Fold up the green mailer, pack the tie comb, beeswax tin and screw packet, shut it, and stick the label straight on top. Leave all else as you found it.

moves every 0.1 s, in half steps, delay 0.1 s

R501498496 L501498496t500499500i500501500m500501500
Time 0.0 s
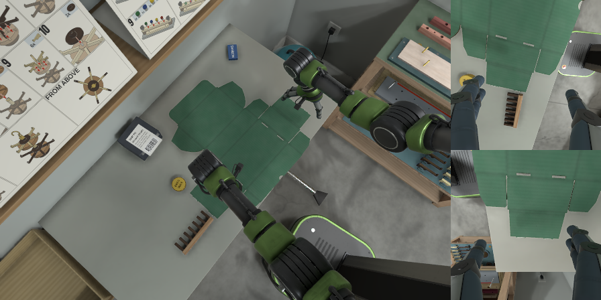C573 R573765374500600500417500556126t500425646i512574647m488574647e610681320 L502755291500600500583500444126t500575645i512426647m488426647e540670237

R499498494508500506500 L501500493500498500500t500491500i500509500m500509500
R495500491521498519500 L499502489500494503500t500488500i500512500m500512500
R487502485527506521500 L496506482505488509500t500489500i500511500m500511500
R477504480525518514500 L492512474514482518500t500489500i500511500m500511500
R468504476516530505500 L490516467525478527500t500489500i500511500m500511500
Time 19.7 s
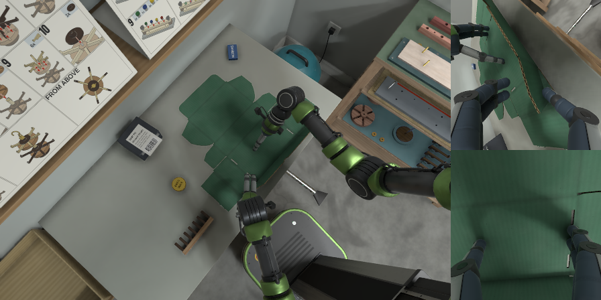C573 R542786353499600502568499573126t500425645i512574647m488575647e607724298 L521776302507570571493571430052t500535645i512466646m488466646e543727193

Ri500494502 L502480568500548500500
L516486570500548500500
L528490566499548502500
L541494561499548502500
Rm500484504 L551498554500548500500
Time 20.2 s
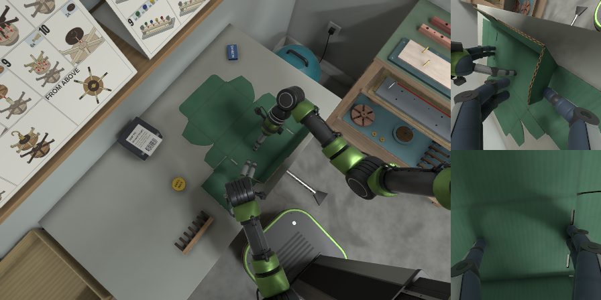C573 R542786353499600502568499573126t500425645i512574647m488574647e607724298 L521772314528570565472571436052t500536645i512466646m488466646e538728208

L560504543500546500500
Rt500521507 L567510533500542500500t500498500
Rm500484505 L572516520500532500500
L571518511500520500500
Rm500484505 L558516503
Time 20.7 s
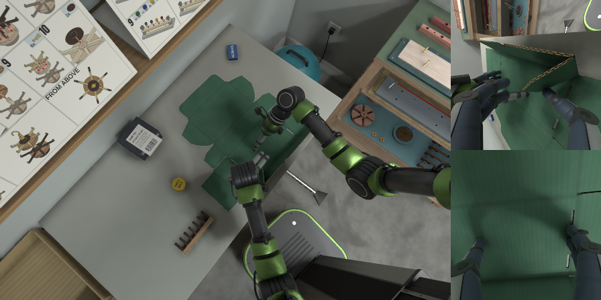C573 R542786353499600502568499573126t500425646i512574647m488574646e607724298 L532773321545571554454571446052t500535645i512466646m488466646e536727217

L532510501
L488498502498498499500
L445486503498490499500
L420480499500478500500
Rt500521506i500495502 L413482489500466500500
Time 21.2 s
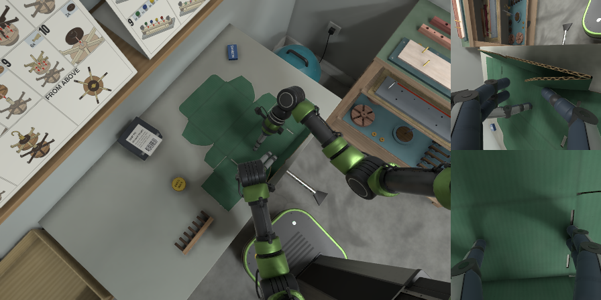C573 R542785353499600502568499573126t500425646i512574647m488574646e607724298 L536774321547571553453571448050t500534645i512466646m488466646e537727217

L418486478500458500500t500501500
L422490469500456500500
L419492470499462502500
Rm500484506 L411494475500472504500
L400494495499492506500
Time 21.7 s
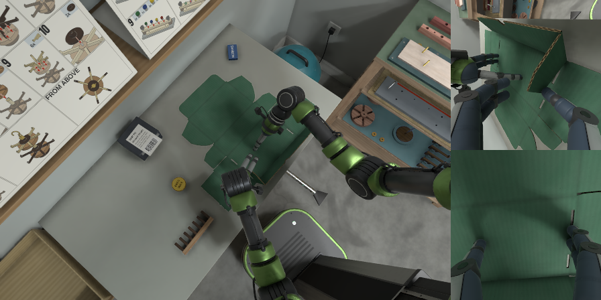C573 R542786353499600502568499573126t500425646i512574647m488574646e607724298 L520771317533570563467571438051t500535645i512466646m488466646e536728213

L393494517500514511500
Rm500483505 L387494537501530513500
L387494546501540513500
L391502547501542513500
L399510544501540513500
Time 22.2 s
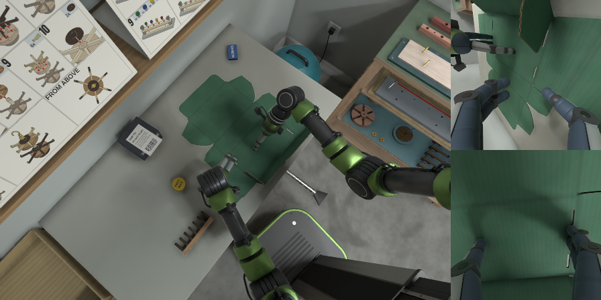C573 R542785353499600501568499573126t500425646i512574647m488574647e607724298 L500770319533572561459569441051t500535645i512466646m488466646e530726221

L423514533500530511500
hold
hold
hold
Rt500520506
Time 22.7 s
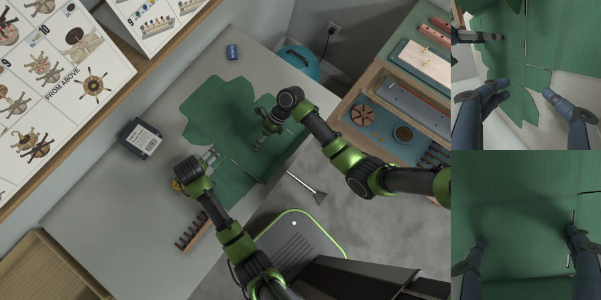C573 R542786353500600501568499573126t500425646i512574647m488574647e607724298 L486771324540573555445567451051t500535645i512466646m488466646e521722232

Ri500495502
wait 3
L505500504
hold
hold
Ri500496502
Ri500496501
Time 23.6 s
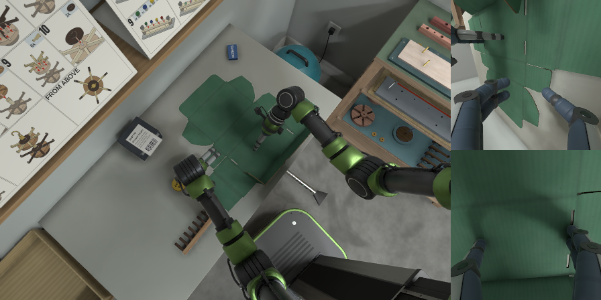C573 R542786353499600501568499573126t500425646i512574647m488574647e607724298 L486771324540574554444567451051t500535645i512466646m488466646e522722232

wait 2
Rm500483504 L503522503
L505544504
L507552505
Rm500483505 L506546507
Ri500496502 L506534507
L507524509
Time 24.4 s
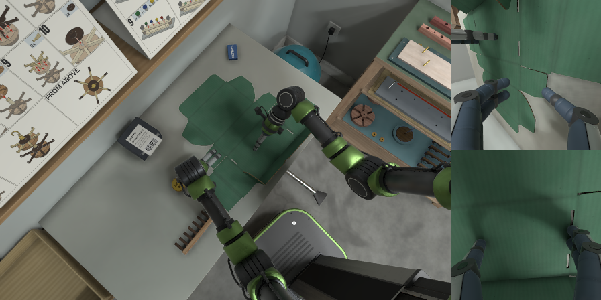C573 R542786353499600501568500573126t500425645i512574646m488574646e607724298 L487777325540574554444567451051t500535645i512466646m488466646e522722232

Rm500483506 L511514511
L513506514
L515504517
L516502518
L513498514t500502500
